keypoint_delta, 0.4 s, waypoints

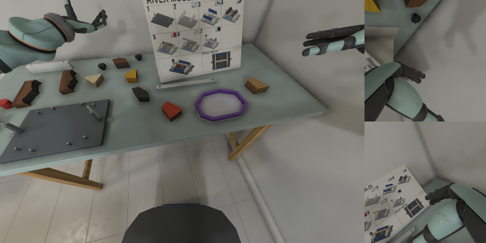R 256 113 266, -76 39 52, 60 9 80, 81, tips 13 -10 103, 18 89 104, 3 90 105. L -306 107 528, 6 -58 81, -58 -68 -45, 81, tips 13 10 103, 18 -89 104, 3 -90 105. Base. Camera 368, 0 82 57, 100 -1 0

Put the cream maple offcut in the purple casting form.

R500500500500500500499500500 L423533506711560483558598484t500500500i500500500m500500500
